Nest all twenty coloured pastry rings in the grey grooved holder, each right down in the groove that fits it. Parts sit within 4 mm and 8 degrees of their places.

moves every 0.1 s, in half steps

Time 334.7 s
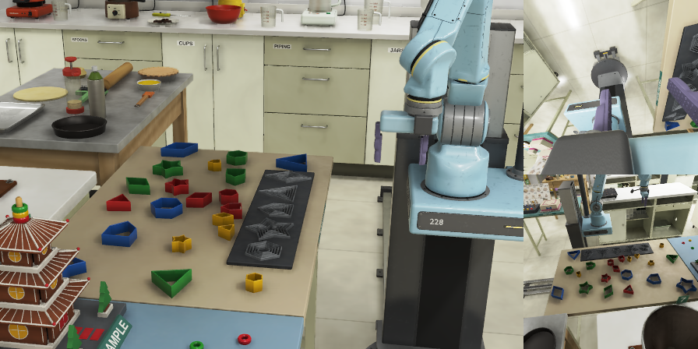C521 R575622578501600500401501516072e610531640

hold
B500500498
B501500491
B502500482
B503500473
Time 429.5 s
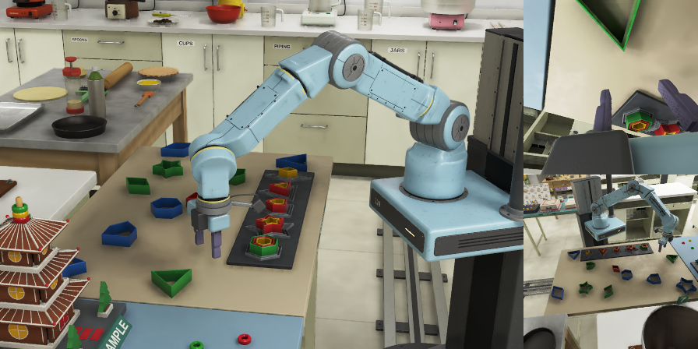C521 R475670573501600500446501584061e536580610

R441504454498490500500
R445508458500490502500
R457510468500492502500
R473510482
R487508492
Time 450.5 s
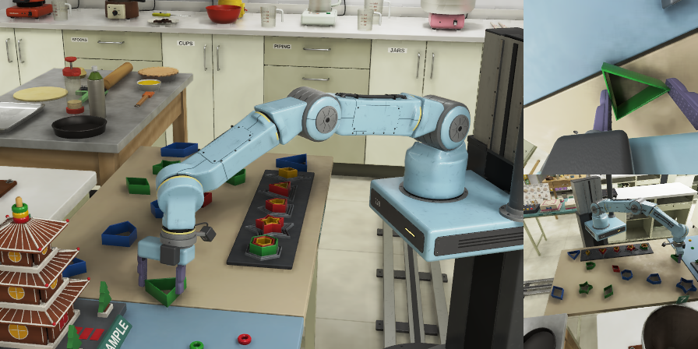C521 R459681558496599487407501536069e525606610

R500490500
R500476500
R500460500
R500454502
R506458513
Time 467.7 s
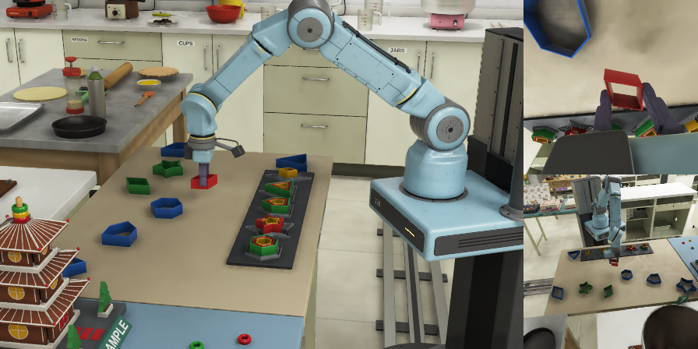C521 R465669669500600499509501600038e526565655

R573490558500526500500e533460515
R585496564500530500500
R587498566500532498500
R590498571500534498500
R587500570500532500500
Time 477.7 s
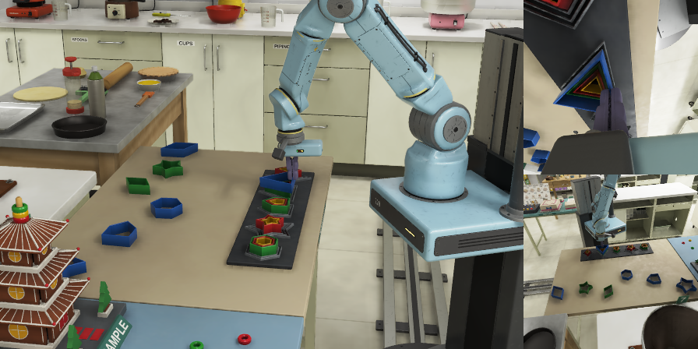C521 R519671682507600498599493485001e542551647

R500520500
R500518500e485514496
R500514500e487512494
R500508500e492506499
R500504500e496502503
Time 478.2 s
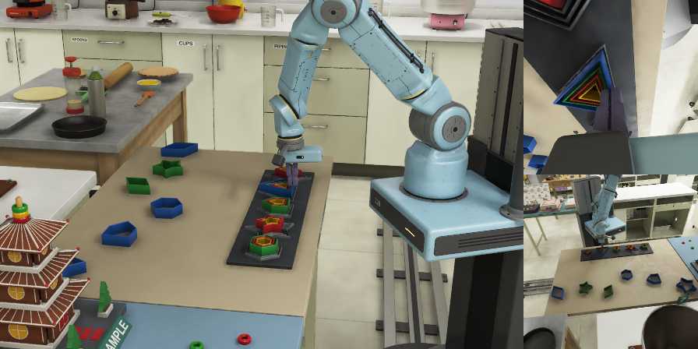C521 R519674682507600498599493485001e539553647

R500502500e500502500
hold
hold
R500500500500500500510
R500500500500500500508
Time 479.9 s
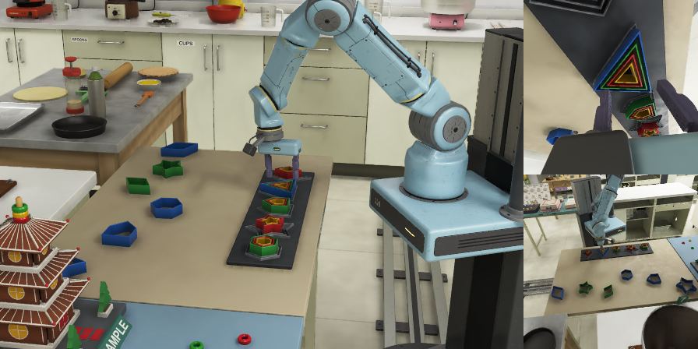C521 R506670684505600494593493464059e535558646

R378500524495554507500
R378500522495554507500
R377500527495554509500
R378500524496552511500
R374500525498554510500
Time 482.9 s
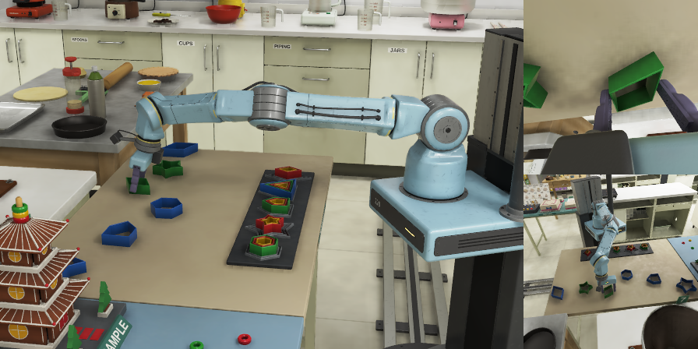C521 R418681702476597503487500401059e504619667

hold
R500500500500500500488
hold
hold
hold
hold
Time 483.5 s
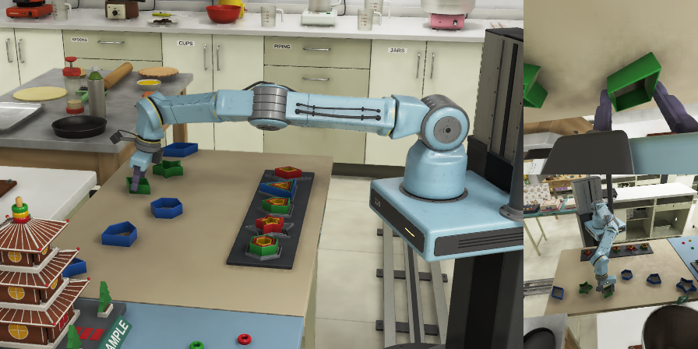C521 R418681702476597503487500401050e504619667

R500500500500500500495
hold
hold
R500490500
R500476500
R500462500
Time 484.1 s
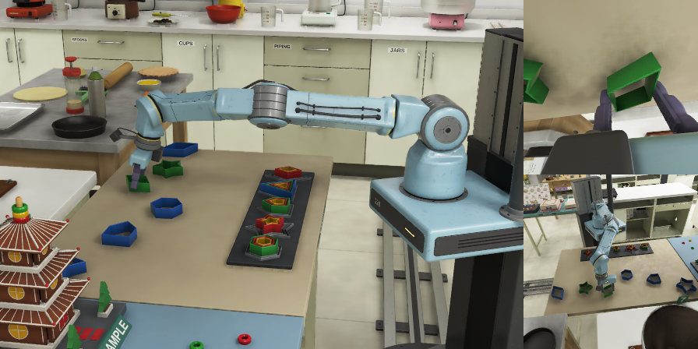C521 R418679702476597503487500401050e504617667

R502454500
R510454502500498500500
R525464504500496500500
R546474507500492500500e511450454
R566484510500490498500
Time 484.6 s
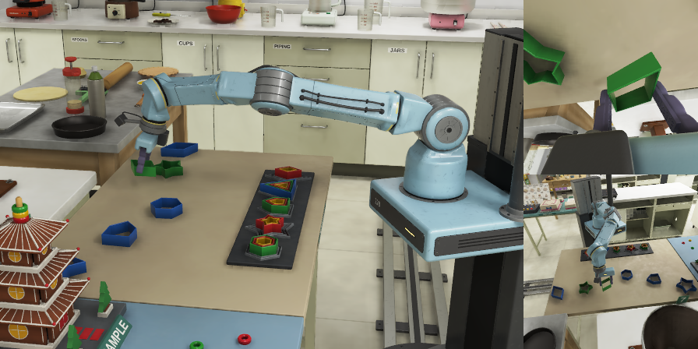C521 R424668703475597502490499400050e506607661

R581490514500488498500
R591496515500486498500
R599498515500484500500
R610500518500482500500
R614500517500482498500
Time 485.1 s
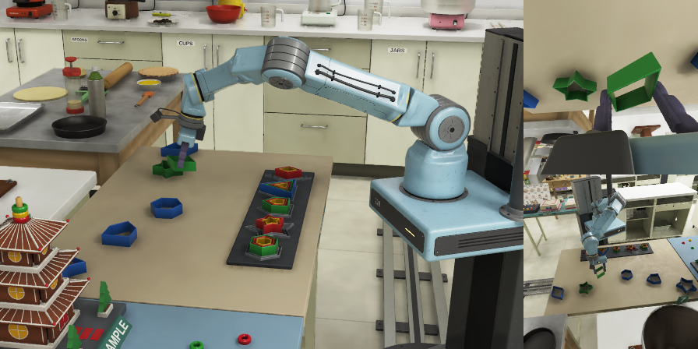C521 R449667707475597499504500400050e513587652

R618502519500482498500e533434501
R618502519500480498500
R618500521500480500500
R618500521500482500500
R616500521500482498500
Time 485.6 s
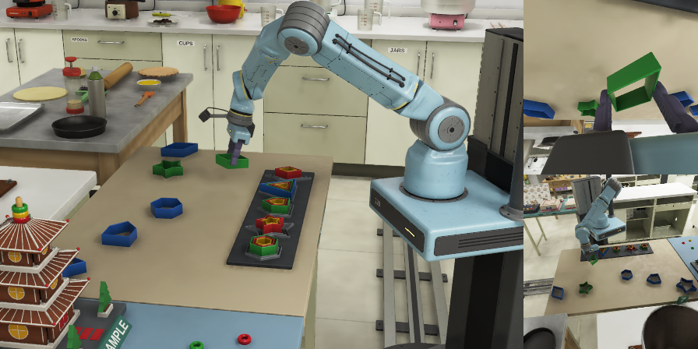C521 R481667712475597495522500402050e523569656

R614502519500480498500
R612502519500482500500
R602504517500484500500
R583508516500486498500
R561512513500490498500e508492525
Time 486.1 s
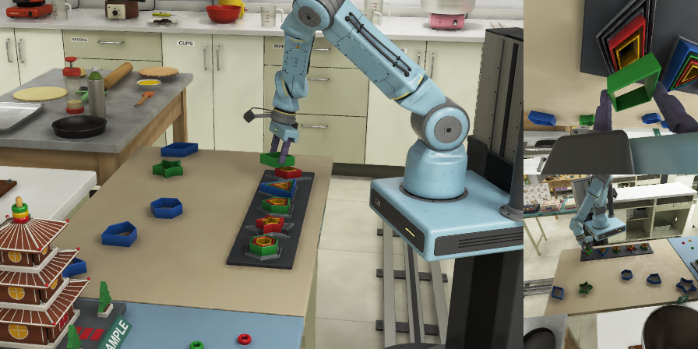C521 R507668716476597491536500407050e532558668

R537512506500494500500e500500516
R519510503
R507508503
hold
hold
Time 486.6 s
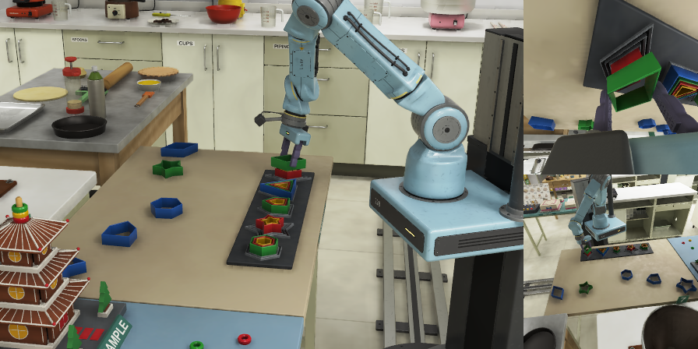C521 R514670718477597490540500408050e531558671

hold
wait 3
R500512500
R500524498
R500530498
R500530500
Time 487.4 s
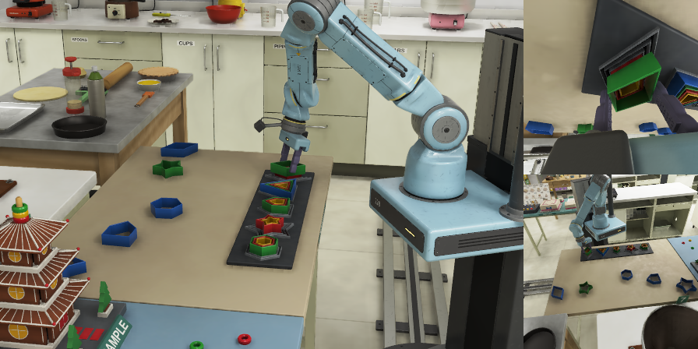C521 R514674718477597490540500408050e529561672

R500526500
R500518500
R500510500
R500504500
hold
hold
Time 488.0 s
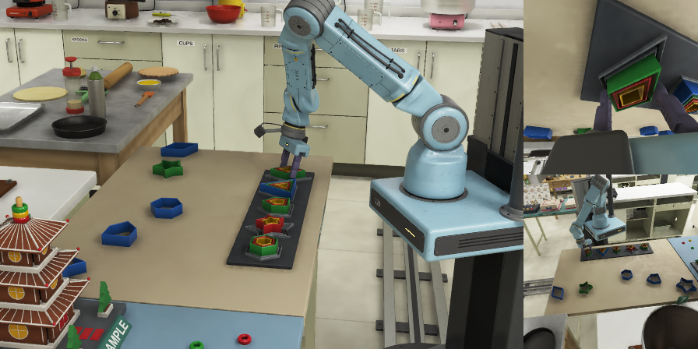C521 R514678718477597490540500408050e526564673

R500502500500500500520
R500500500
R500498500
R498492502
R498474502
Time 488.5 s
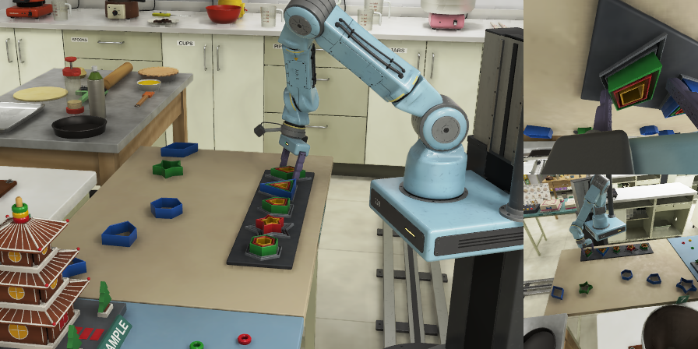C521 R514677718477597490540500408070e527564673

R498460502
R489462508500502500500
R474478518498506502500
R455488535499510504500
R435492552497514507500
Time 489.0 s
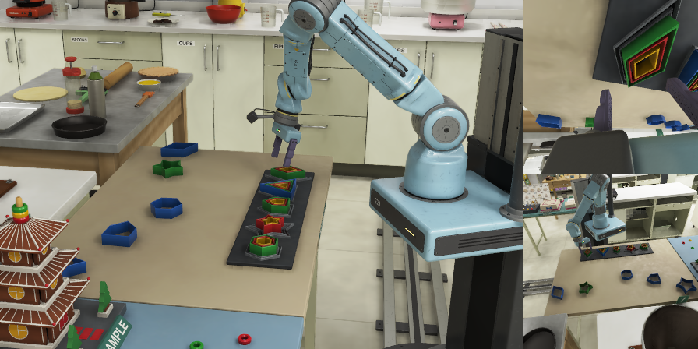C521 R507670724474596491535500406070e529560673

R413494568498518510500
R400498578498522512500
R393498585498524512500
R393500585498524512500
R393498585498524514500
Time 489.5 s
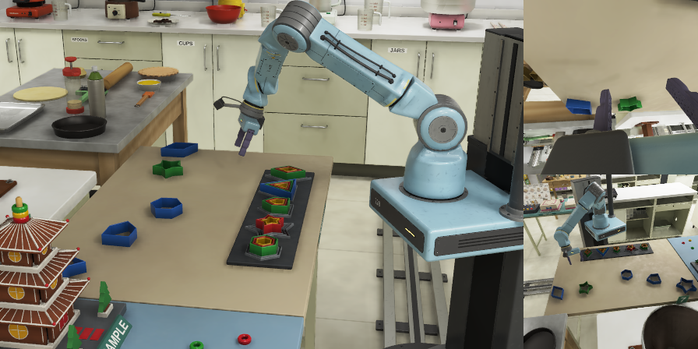C521 R482669743464593494517500401070e520574683

R395498583498524514500
R393498585500522514500
R393500585502522514500
R401500580502522514500
R408502575502522512500
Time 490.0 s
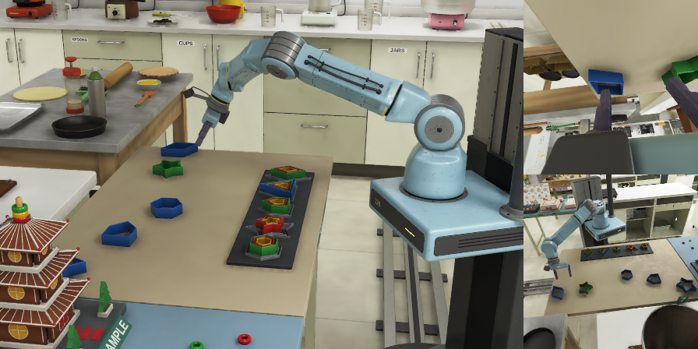C521 R452669766452588503493500400070e514594696

R419504565502518512500
R431508553501514510500
R451508540501510508500
R471510525501506506500
R485508510
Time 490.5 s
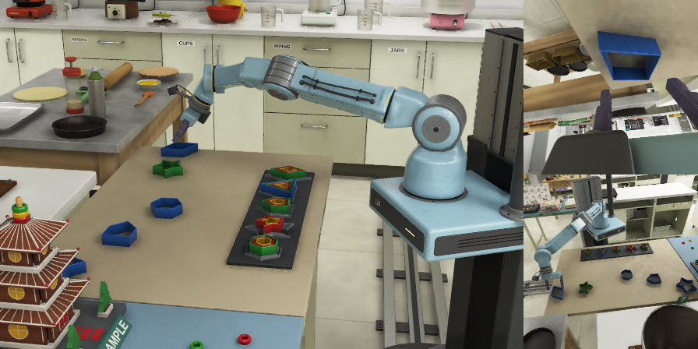C521 R438671777448585508484499401070e514611710

R495506505
R500504502
hold
hold
hold
R500510498
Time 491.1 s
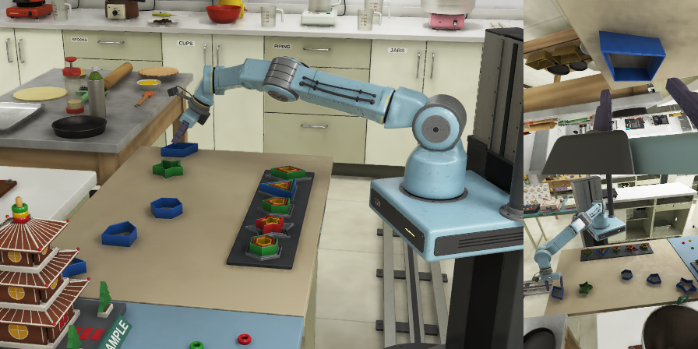C521 R438672777447585509483500401070e514612711

R500522498500498500500
R500530498
R500532498500498500500
R499526496
R499518496
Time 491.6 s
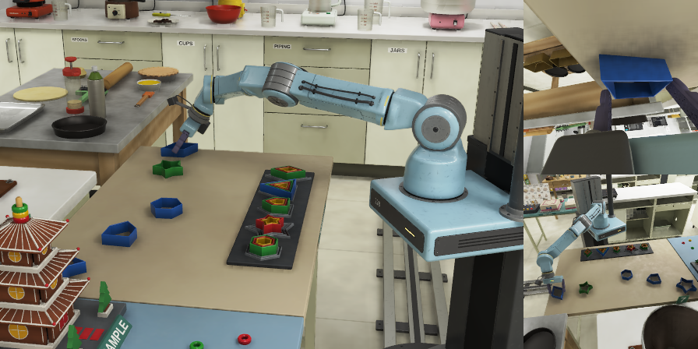C521 R438679777447585508485500401070e514616711

R500510498
hold
R500500500
hold
R500500500500500500488
R500500500
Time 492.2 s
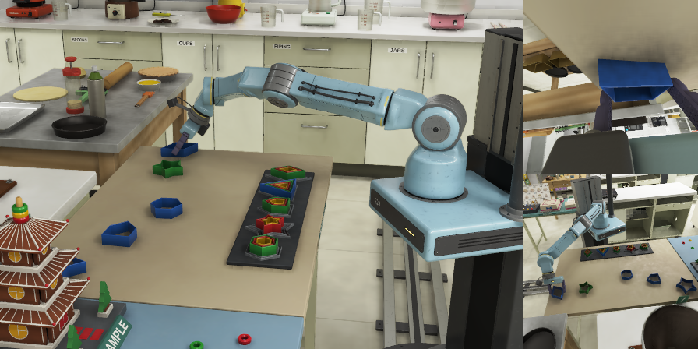C521 R438680776447585508485500401070e514616711

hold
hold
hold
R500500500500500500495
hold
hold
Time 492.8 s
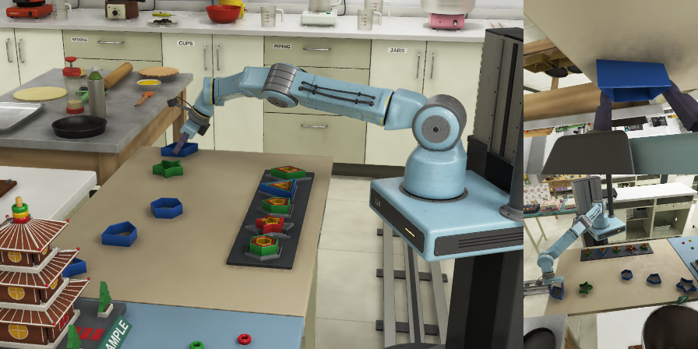C521 R438680776447585508485500401062e514616711

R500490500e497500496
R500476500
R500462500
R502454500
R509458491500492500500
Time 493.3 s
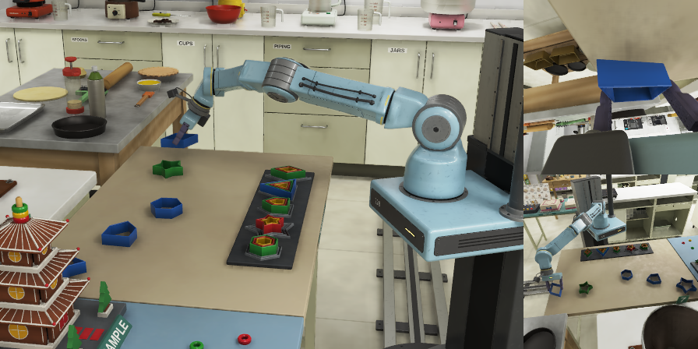C521 R438672776447585507486500401063e514613710

R519464479500480500500
R535474462500462500500
R550482446500448500500
R563490432500436498500
R568496425500428498500e517444493
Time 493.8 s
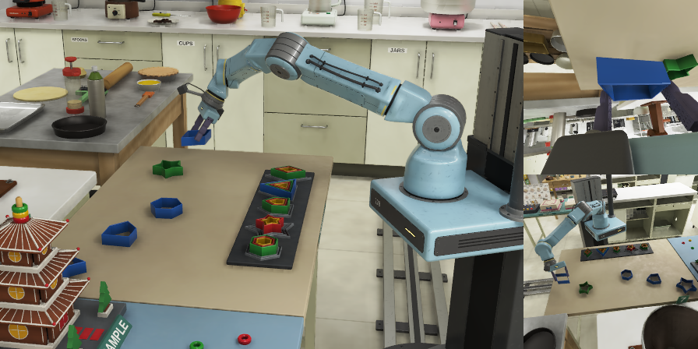C521 R450666763449585485530501405062e516596706

R573500422498424498500
R575500422498424498500
R579500421500424498500
R581500421500420498500
R581500421498420498500
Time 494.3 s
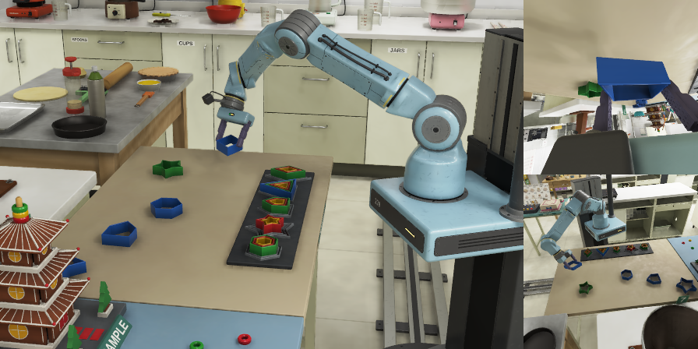C521 R471666742471585455585501447062e522582705

R580500425498422498500
R583500423500420498500
R584500425500420498500
R580502429500422498500
R581502431500422498500
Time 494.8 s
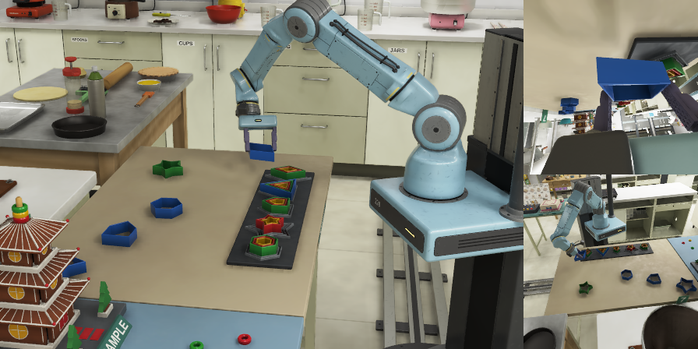C521 R493666722508585447598501517062e527571701

R581502431500422498500
R579502431500424500500e508464448
R570506441500432500500
R556510453502444498500
R536512472502464498500
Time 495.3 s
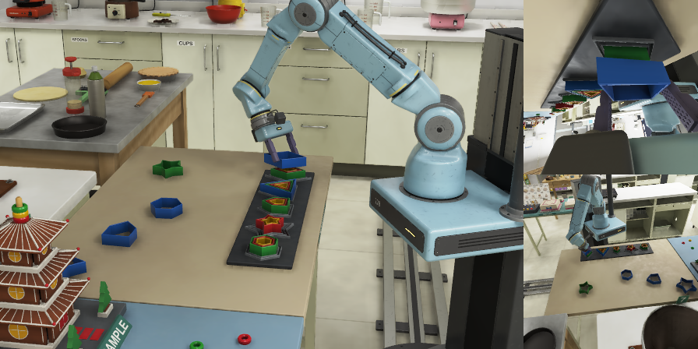C521 R511668706537585461571501570062e530563689

R520510483500480500500
R509508493500490500500
R504506497
R500504500
hold
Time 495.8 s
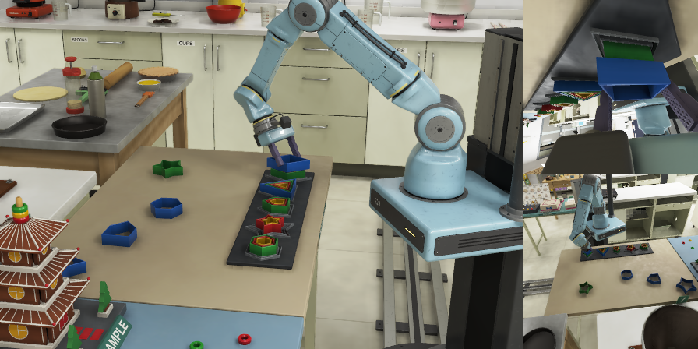C521 R513670705539585464567501575062e529563687

hold
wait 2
R500512500
R502524500
R500530500
R500530500
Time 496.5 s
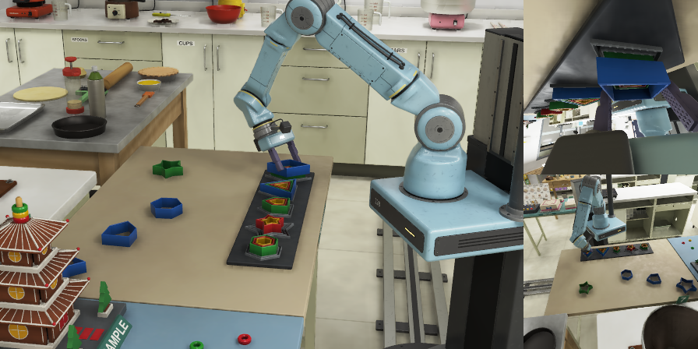C521 R513674705540584464567501574062e528565688

R500526502
R500518502
R500508500
hold
hold
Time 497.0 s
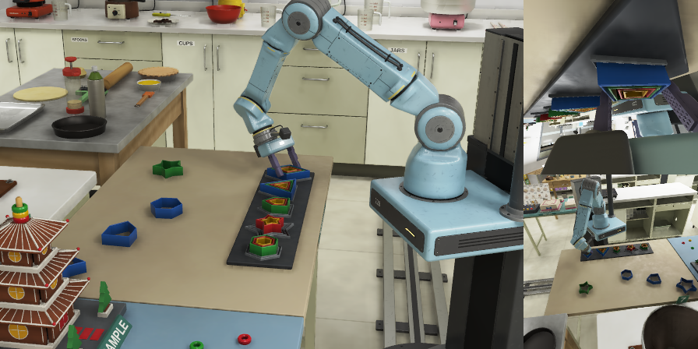C521 R513677705540584464567500574062e526568689

R500504500500500502510
R500502500500500502505
R500498498
R498490498
R498476498
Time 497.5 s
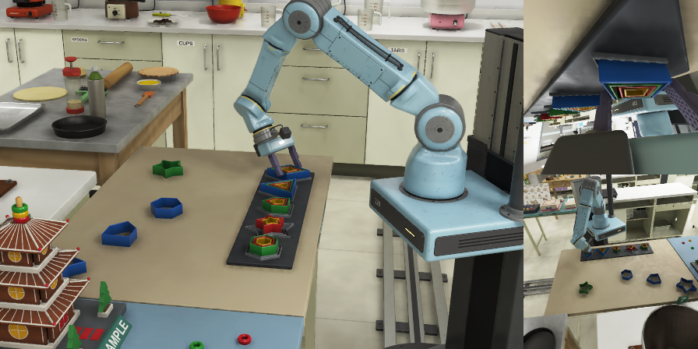C521 R513677705539585464567500574067e526567688

R498464500
R490468503500496502500
R473480508503488504500
R449488512507480509500
R426492517510472513500
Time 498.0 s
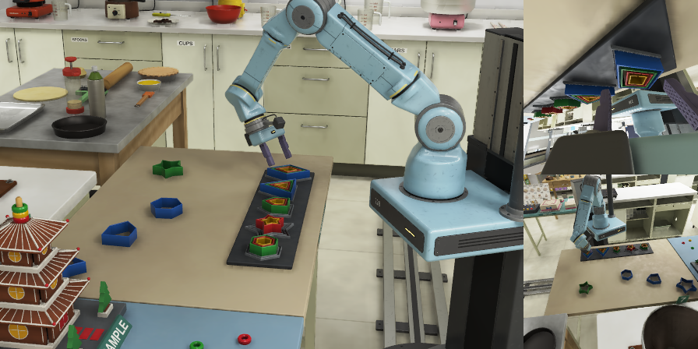C521 R507670706539587470561501580067e528564686

R405498525511464519500
R389502529511458523500
R385502527512456525500
R381502526510456525500
R377502527506454527500
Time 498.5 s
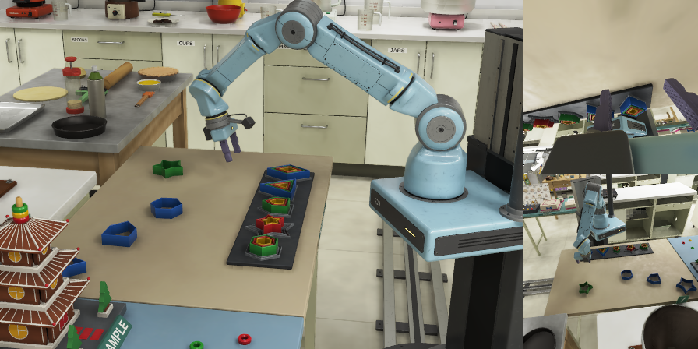C521 R475670714526596493522501598067e522573685

R379502528504454528500
R385502526502456528500
R388504523502460526500
R406508520499466522500
R427512515498474516500
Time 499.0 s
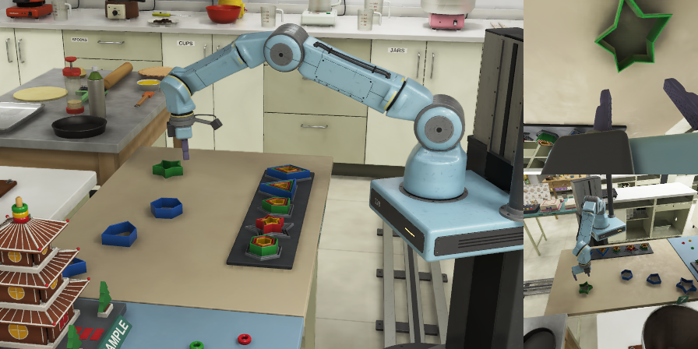C521 R446671720505600500484501599067e515588691

R453512511498484512500
R473512506499490508500
R488510504
hold
R500504500
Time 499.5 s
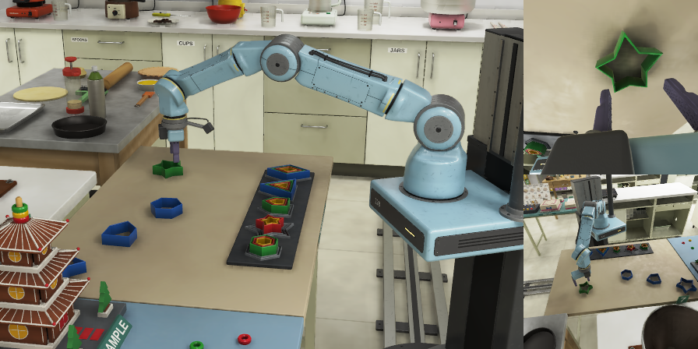C521 R441673721500600499478501598067e513595694

hold
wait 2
R500510500500500500492
R500520500
R500530500
R500530500
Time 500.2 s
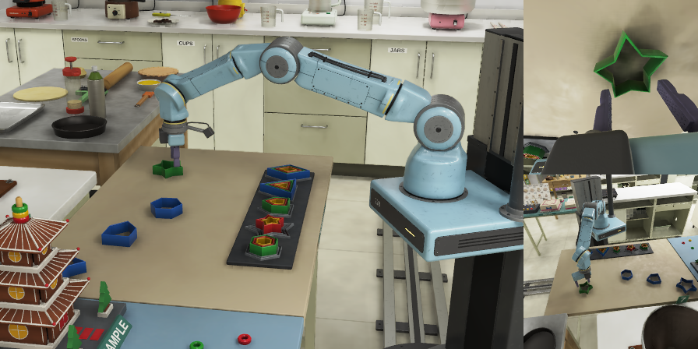C521 R441677721500600499478501598059e512597694

R500524502
R501518504
R499510504
hold
hold
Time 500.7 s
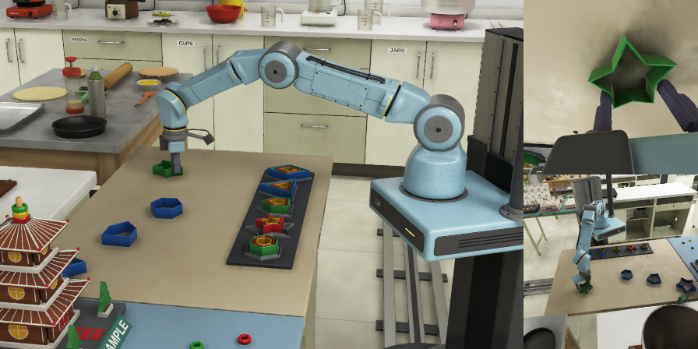C521 R441681722500600499478501598059e511599695

hold
R500500500500500500488
hold
hold
hold
hold
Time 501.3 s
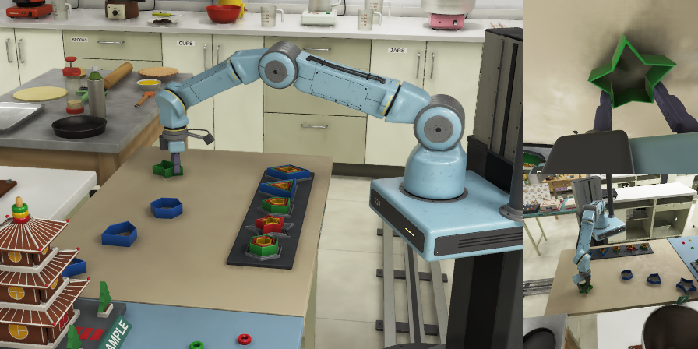C521 R441681722500600499478501598051e511599695

R500500500500500500495
hold
hold
R500488500
R500476500
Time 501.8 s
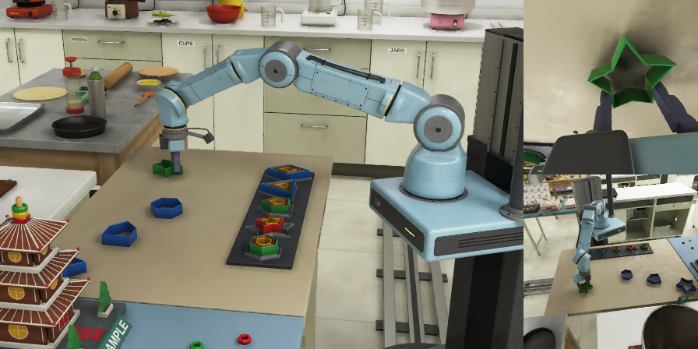C521 R441680722500600499478501598051e512599695

R500462500
R502456498
R508456489500496500500
R519462477500494500500
R532476457500488498500
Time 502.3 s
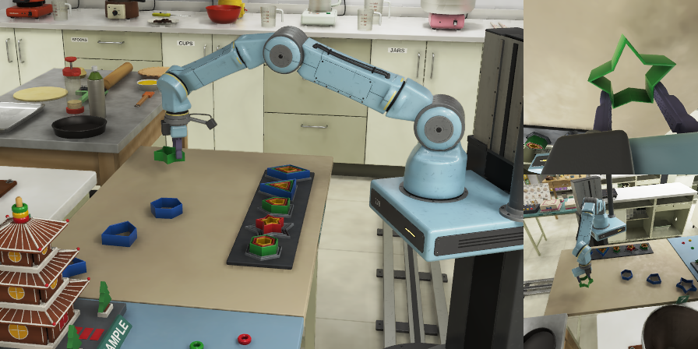C521 R444669718500600500475500597051e514590693

R547484438500482498500
R563490420500478500500
R573494406500476500500
R574498404500474500500
R578500401500472498500e541434447
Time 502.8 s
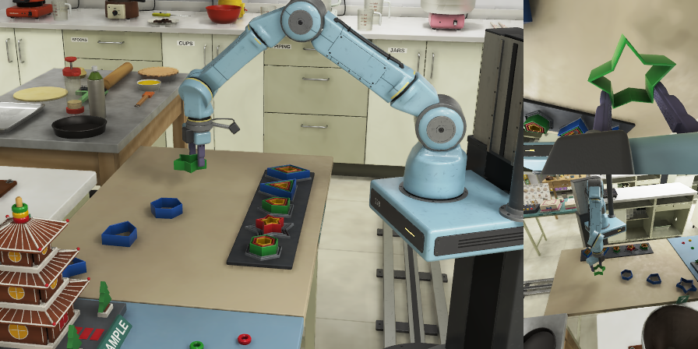C521 R462667695500600500454500589051e524568682

R578500401500472498500e539442448
R576500402500472500500e539448452
R576500402500472500500
R576500404500474498500
R576500402500474498500
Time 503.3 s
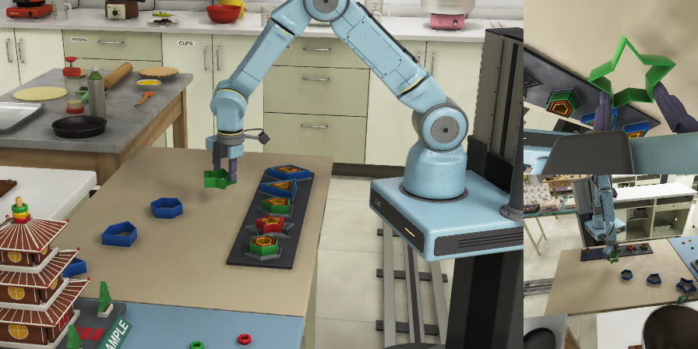C521 R481667671500600500435500576051e534555668

R576500402500474500500
R574500402500472500500
R576500400500472500500
R575502406500474500500
R571504408500476498500
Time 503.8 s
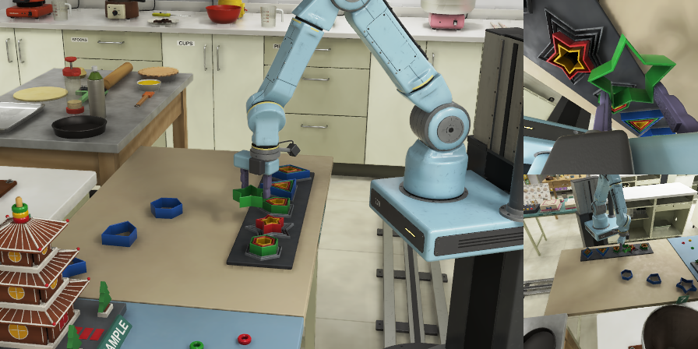C521 R504668642500600500417500555051e544547655

R561506422500480498500
R546508441500484500500
R529512463498488500500
R517512479
R507508491500498500500
